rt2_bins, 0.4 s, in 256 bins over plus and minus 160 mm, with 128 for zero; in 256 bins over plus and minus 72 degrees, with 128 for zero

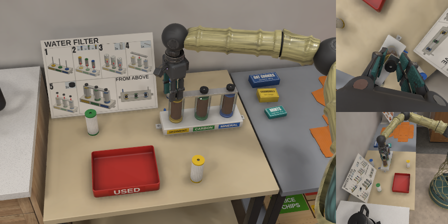R 788 -445 178, 0 0 -100, 90 -43 0, 35. Camera 135 426 1132, 44 -57 -70, -78 -63 2

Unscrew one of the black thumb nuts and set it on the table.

0 122 96 129 128 128 128 179
